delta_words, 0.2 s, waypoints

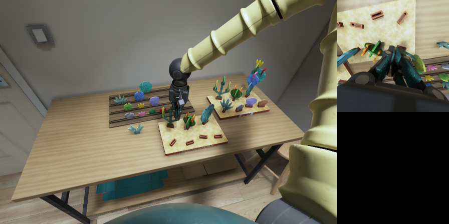R 46 560 552, 0 100 0, -98 0 22, 4. Base. Camera 701, 0 71 70, 100 0 0

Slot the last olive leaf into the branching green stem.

R down 5 close 4 B500500500
